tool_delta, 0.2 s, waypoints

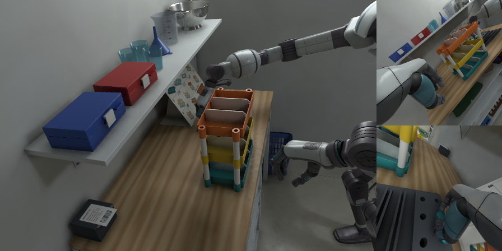R 0 857 1347, 0 100 1, -74 1 -67, 10, tips 24 35 133, 26 77 135, 8 54 91. L 222 611 601, -23 97 11, 76 25 -61, 20, tips 22 -38 153, 34 -78 154, 9 -78 154. Base. Camera 883, -6 55 83, 99 12 0

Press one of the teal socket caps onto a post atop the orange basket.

R500500495500500500490t501504499i501496499m501499496 L500500500500500500501t500500500i500500500m500500500 B500500500
